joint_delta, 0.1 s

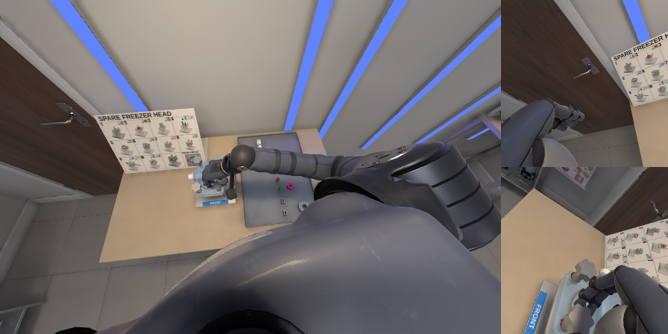R joints 18 33 -52 122 31 -67 7, 375 -35 194, 0 0 -100, 58 82 0, 23, tips 12 27 124, 24 66 125, 6 64 124, -10 43 56, -22 42 51. L joints 15 70 29 118 76 -103 18, 415 447 536, 0 0 -100, -100 0 0, 96, tips 15 12 123, 21 -106 124, 4 -106 125, -13 -107 122, -28 -104 102. Torso joints 899. Base. Head -29 62. Camera 107 -32 791, 41 -22 -89, -48 -88 0

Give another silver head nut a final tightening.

R436442518528318423668485t510528490i498487496m500492497r500500500l501499500 L498497505499499498496500
